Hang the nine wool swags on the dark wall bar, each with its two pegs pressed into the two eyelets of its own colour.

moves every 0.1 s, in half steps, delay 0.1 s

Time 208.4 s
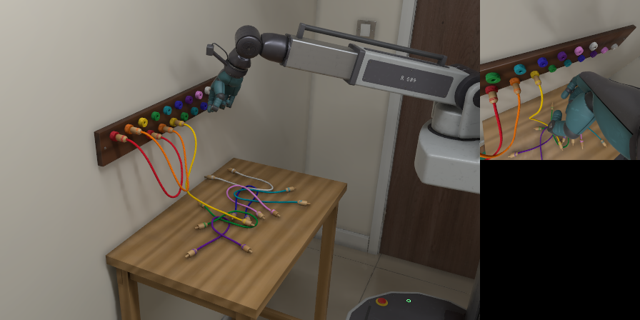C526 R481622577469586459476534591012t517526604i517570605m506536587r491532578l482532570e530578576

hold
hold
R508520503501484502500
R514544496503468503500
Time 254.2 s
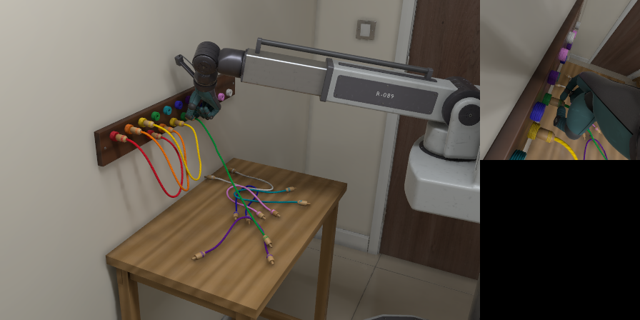C526 R467633595451587491547534581000t513537603i519563603m507532570r492529564l483531556e506586573

R546482481500452500500t502491503i498507502m500502509r500499505l500500508
R545490482500450500500t504492503i499505502m499502511r499501509l500500506
R545498482498450501500t504496500i500502501m499502510l500501509
R547504483498452501500t502499499m499502507r499501505l500500504
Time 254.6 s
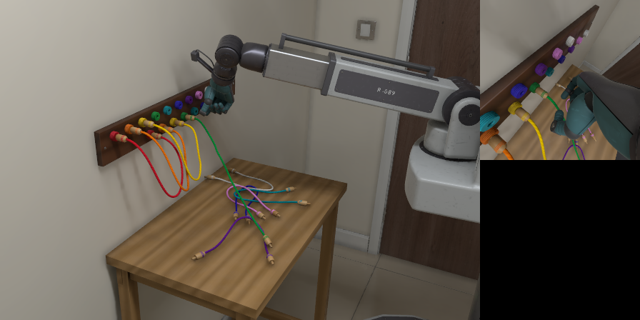C526 R476629590457587477519534592009t515528605i517569605m507534578r492528569l483531561e521583573

R547508483500460500500t501500499m500501503r500501503
R544512480500472500500m500501503r500501503l500501502
R527510488500484500500m500501502r500501503l500501502
R510504498r500501503l500501505
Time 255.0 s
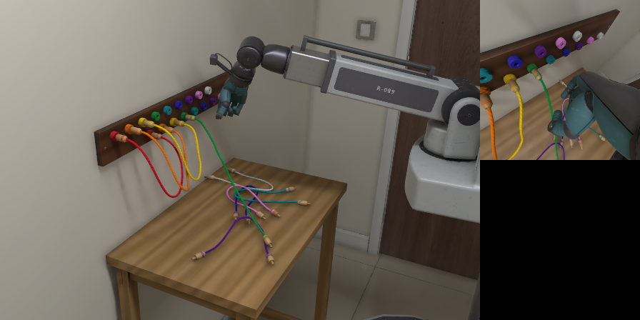C526 R486631585465587465491534594011t517526604i518569605m506535585r492530575l482531565e534585574

Rm500501501
hold
hold
B495505500
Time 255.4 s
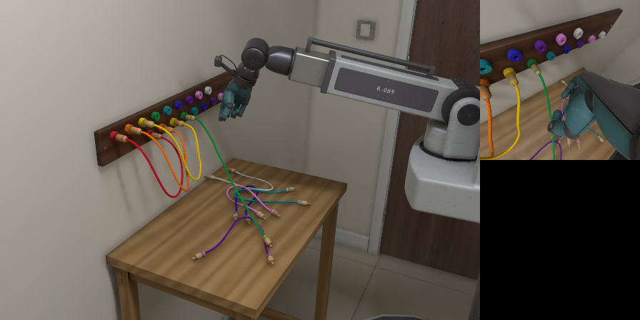C526 R488631585466587464489534593011t517526604i518569605m506536586r492531578l482532570e536585574

B487514500
B478524500
B472530500
B469533500
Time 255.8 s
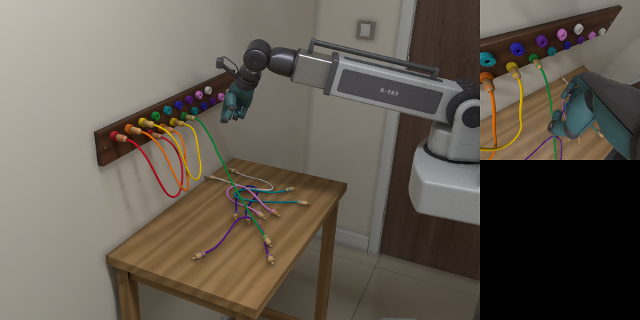C526 R490632579466587464489534593011t517526604i518569605m506536587r492531578l482532570e538585567

B470531500
B475527500
B483519500
B492509500
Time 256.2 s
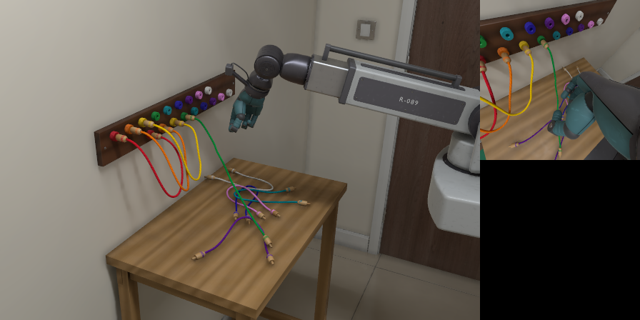C526 R497631560465587465489534593011t517526604i518569605m506536587r492531578l482532570e545585549

hold
hold
hold
hold
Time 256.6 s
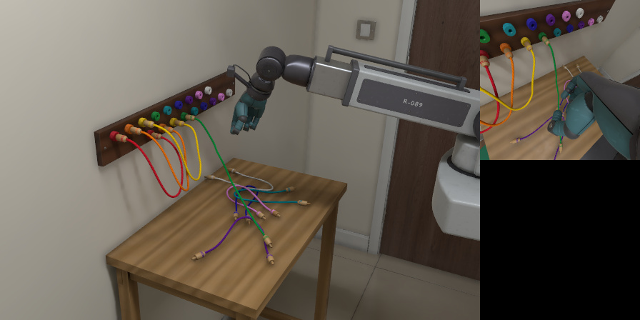C526 R497631559466587464489534593011t517526604i518569605m506536587r492531578l482532570e545585548

hold
hold
hold
R508522499503486501500
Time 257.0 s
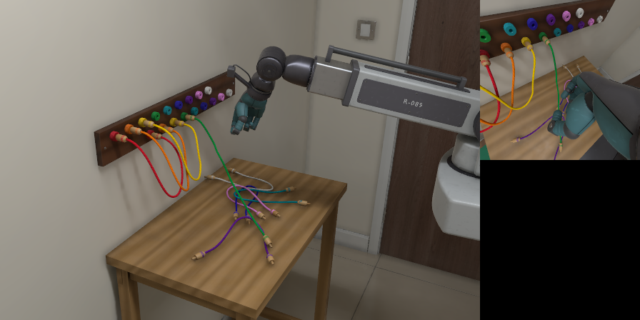C526 R497631559466587464489534593011t517526604i518569605m506536587r492531578l482532570e545585548

R519544494503470503500
R525558491505456502500
R526560489506446504500
R526562489506442504500
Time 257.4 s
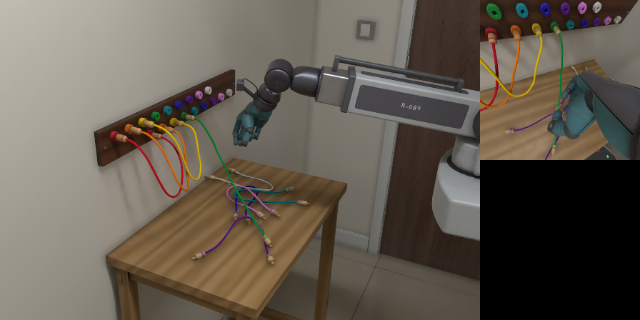C526 R501641557474588460467531589011t517526604i518569605m506536587r492531578l482532570e551592549

R526560489505440506500
R522558490503438503500
R522556490501438502500
R520554491500438504500
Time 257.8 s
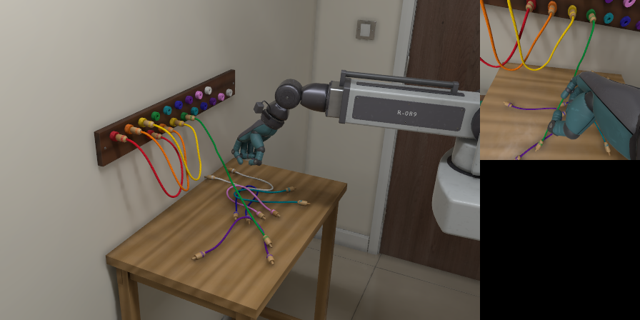C526 R507655553492589454427526563011t517526604i518569605m506536587r492531578l482532570e559605556

R520552491501438508500
R519552489503438512500
R519554489502438514500
R519554489499440513500
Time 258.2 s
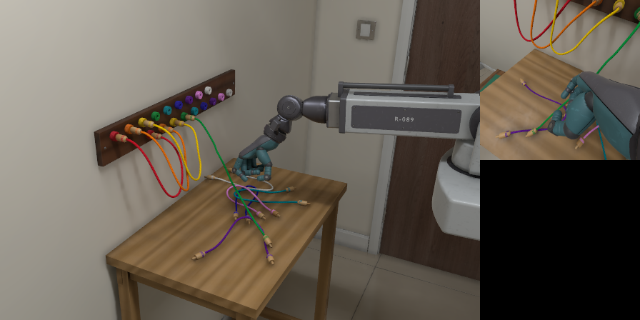C526 R511665551504589455407520530011t517526604i518569605m506536587r492531578l482532570e560613561

R519556489498440510500
R520558487497438508500
R520560487497440508500
R520562487497442508500
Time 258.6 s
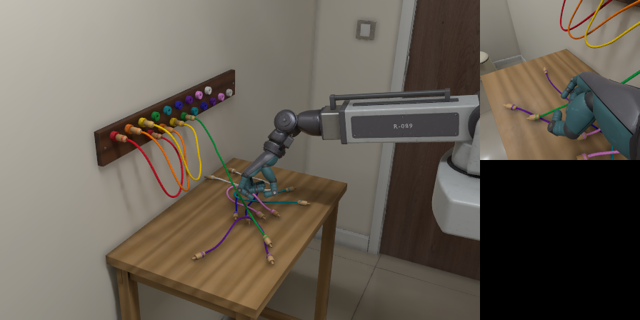C526 R516677548517589459402512487011t517526604i518569605m506536587r492531578l482532570e559624567

R521564484496446506500
R519560483497458503500
R515552485497472503500
R507530492498486501500
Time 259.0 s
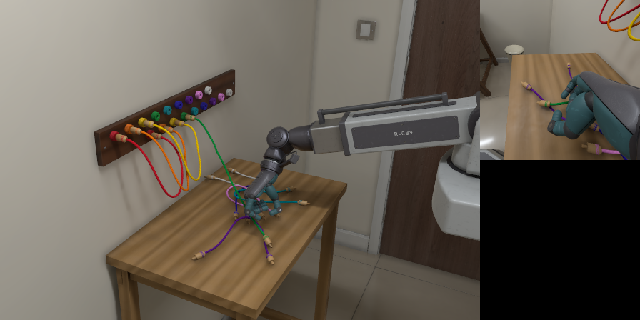C526 R521691544526590464412507453011t517526604i518569605m506536587r492531578l482532570e554639570

hold
R499500503
hold
hold
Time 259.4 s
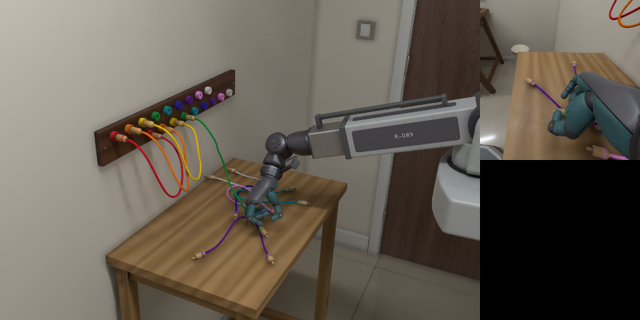C526 R521692544527589465413507451011t517526604i518569605m506536587r492531578l482532570e553640570

hold
hold
hold
hold
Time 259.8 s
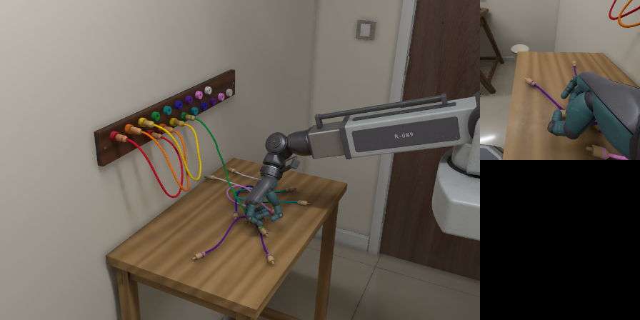C526 R521692544527590465413507451011t517526604i518569605m506536587r492531578l482532570e553640570

hold
hold
R499496503
R495482504503498501500
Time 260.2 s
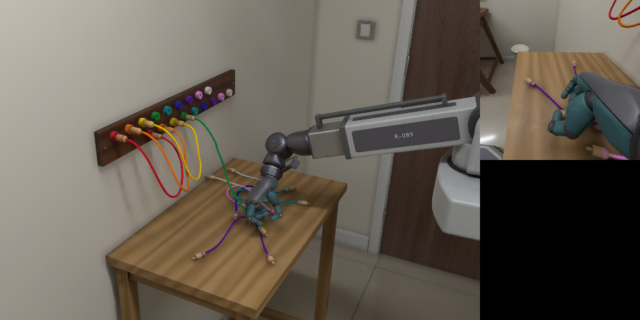C526 R521692544527590465413507451011t517526604i518569605m506536587r492531578l482532570e553640570

R489464509506496504500
R477454517518492507500
R466454522529490511500
R462466523527490512500
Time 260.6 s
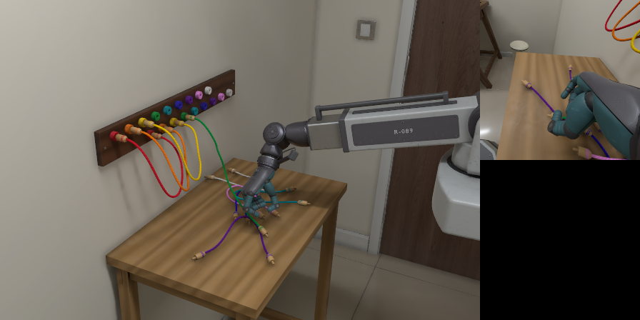C526 R518685546525593474415509448011t517526604i518569605m506536587r492531578l482532570e552633570

R465480524519492509500
R477492517511494504500
R491498509
hold
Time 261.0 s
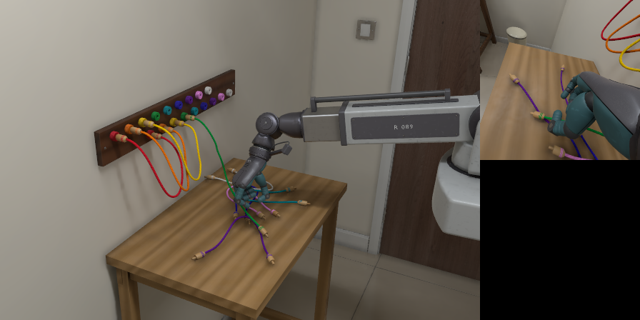C526 R512681551521597487417511445011t517526604i518569605m506536587r492531578l482532570e547627568

hold
hold
hold
R508524499496496502500
R517548494494494501500t500504499i500496499m500500499r500500498l500501500
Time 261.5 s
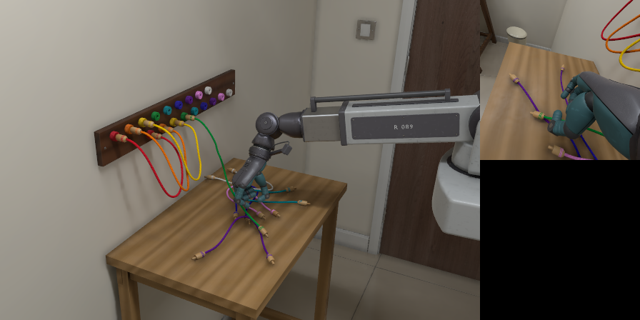C526 R512681551521597487417511445011t517526604i518569605m506536587r492531578l482532570e546627568

R520560495493492499500t500501500i499499500m500500501r500500499l500501501
R518560496493492499500t500503499i500497499m500500499l500500501
R514560498493490499500t501508498i501492497m500499497r500499496l501499498
R512558497493492499500t501500500i500499500m500501500r499500500l500500501
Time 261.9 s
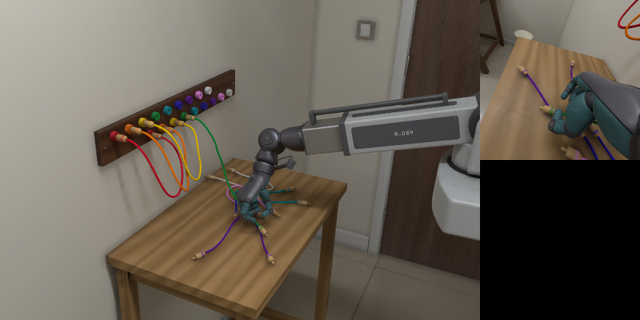C526 R516694549522596484421508440007t517529603i518567604m506536586r492531578l482532570e548637569

R506544499496494500500t500497501i499502501m500500502r500500501
R503528501t500497502i500500502
R501514502t500503501i501496500m500500501
R501506502
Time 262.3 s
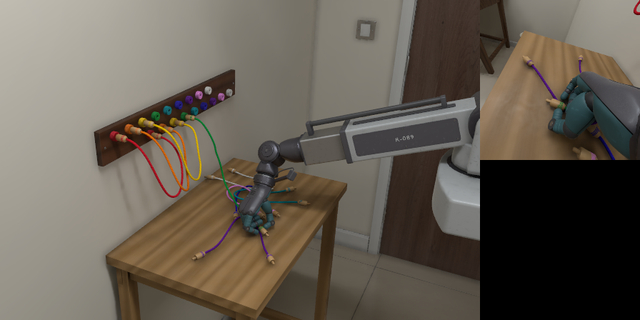C526 R517702549523596482423506437006t518529604i518565605m506536587r492531579l482532570e548646571

Rt500505500i501495499
R498502501i500495499
R498502501t500501499i500498499r500500499
Rt501507496i501493496m500499497r500499497l501500498
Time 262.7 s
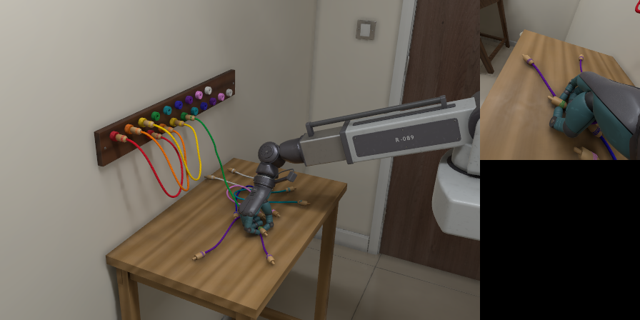C526 R517703549523596482423506437000t517533605i519560604m506536587r492531579l482532571e548646571

Rt502513493i503487492m500498496r500499496l501499496
Rt501515492i503486491m500498496r500499496l502499496
Rm500498496r500499496l502499496
Rm500498496r500499496l502500496
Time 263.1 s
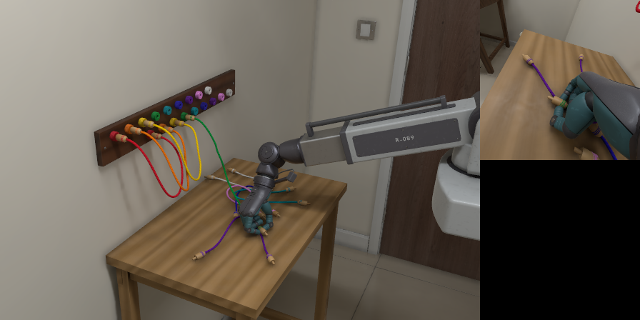C526 R517703549523596482423506437000t518535603i519559604m507534583r492530575l483531566e548646570

Rt502514493m500499496r500499496l501499496
R499488503500504500500t503522486i505480484m500499496r500499496l501499496
R497468503500510500500t505527480i507475478m500499496r500499496l500500497
R495460502499526498500t505528479i507475477m500499496r500499496l500500497
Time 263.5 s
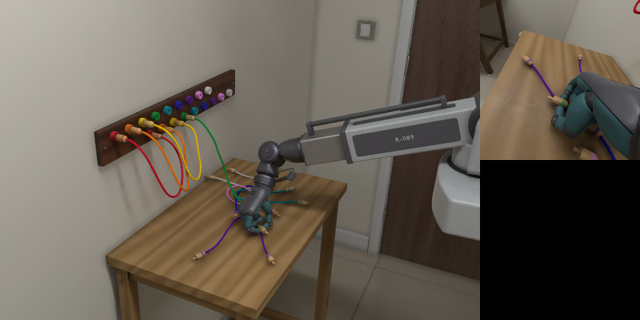C526 R517701549522596482422506438000t517536603i519558603m507533578r492529571l484530561e548646570

R493466503499544494500m500499496r500499496
R491468504499556494500m500499496r500499496l500500498
R489466505499560494500i507474476m500500497r500500496
R489462505499560494500
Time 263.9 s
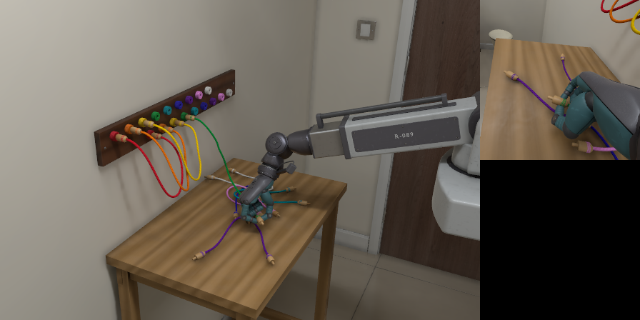C526 R516693549519595474406510466000t517537603i519559603m507532573r492528567l483530558e553639568

R486460504499560494500m500501498l500501499
R482458504498560495500
R480458505496560495500
R476456506496560495500m500500499r500501498
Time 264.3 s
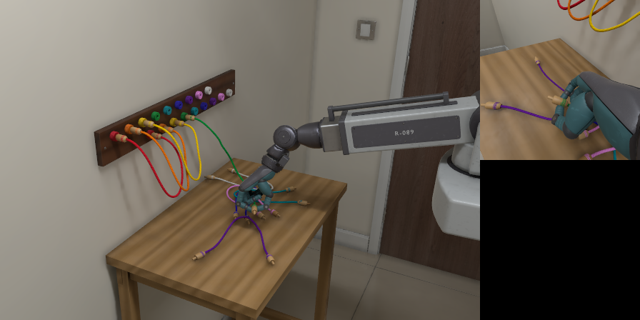C526 R512685549510594466401514509000t517537603i519559603m507532571r492528565l483531556e558631561

R476454506496560495500
R474452505496558495500
R472452506494558496500
R468450506494560496500
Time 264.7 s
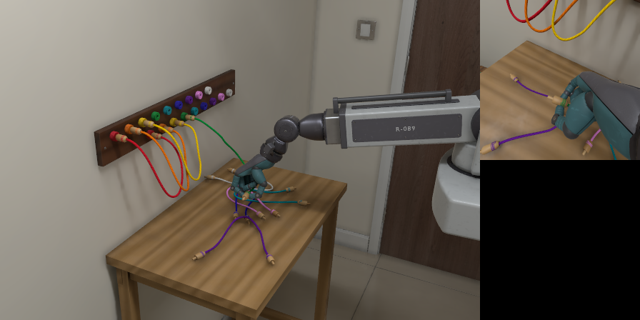C526 R507675550498592461414519548000t517537603i519559604m507532570r492529564l483531556e558623555

R466448507494560496500
R463448506493560499500
R462446508493560499500
R458444508493558499500
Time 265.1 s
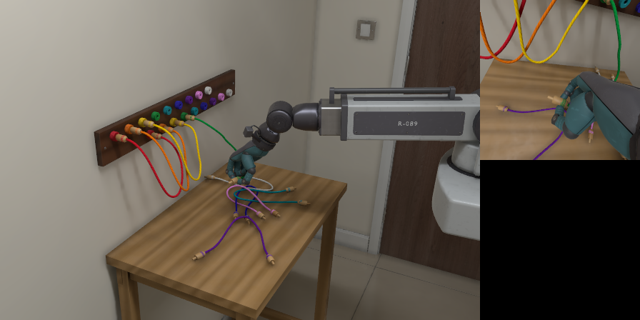C526 R499664551483590461443523579000t517537603i519559604m507532570r492529564l483531556e553614548

R454442510494558501500
R449442509495558502500
R448440510495556502500
R444438512493556503500
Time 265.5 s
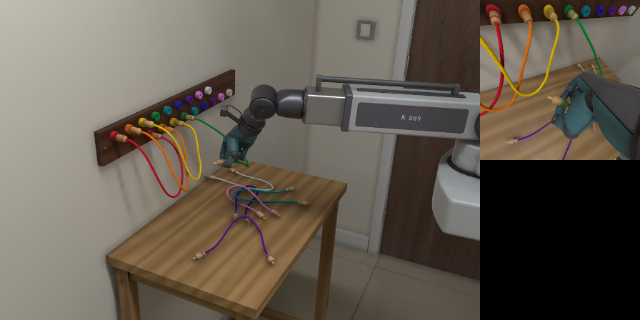C526 R489651552468589467479527594000t517537603i519559604m507532570r492529564l483531556e541604542

R438436514493554503500
R432436515495552502500
R429436517495550502500
R428440519495544504500
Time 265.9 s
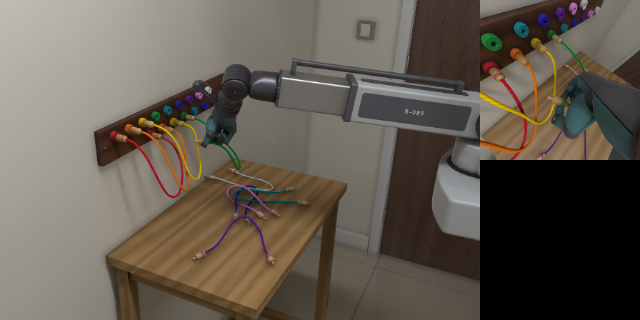C526 R474636556454587480520532593000t517537603i519559604m507532570r492529564l483531556e519589539

R429448523497538503500
R435458522499530503500
R444470521499522503500
R454480519499514503500
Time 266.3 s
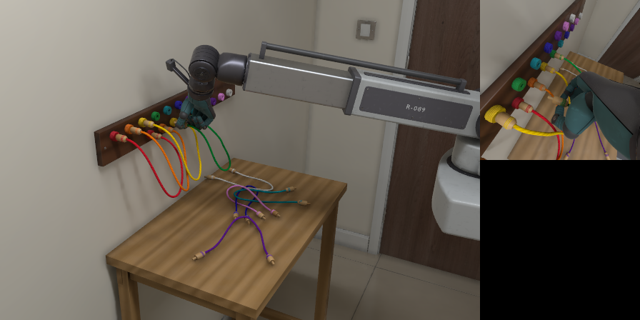C526 R460627560449586490540534585000t517537603i519559604m507532570r492529564l483531556e502581539

R464488518
R480494513
R492498506
R499500503
